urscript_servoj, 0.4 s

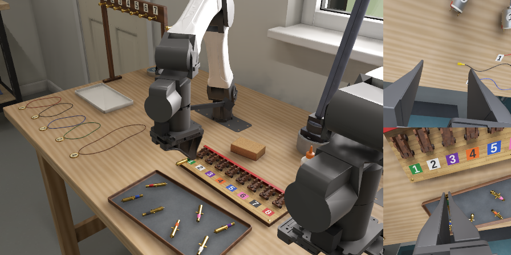R joints 30 22 90 67 91 32, 343 -115 72, 3 0 -100, 5 100 0, 5. L joints 1 24 75 80 91 1, 396 295 118, 0 2 -100, 0 100 2, 75. Camera 815 441 550, -56 -67 -49, -76 65 -1
servoj([0.5163, 0.3772, 1.5632, 1.1706, 1.5850, 0.5668]) # right
rq_move(237) # right
servoj([0.0208, 0.4253, 1.3176, 1.3997, 1.5887, 0.0173]) # left
rq_move(0) # left

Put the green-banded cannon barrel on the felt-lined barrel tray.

servoj([0.5018, 0.6385, 1.2403, 1.2223, 1.5894, 0.5785]) # right
rq_move(255) # right
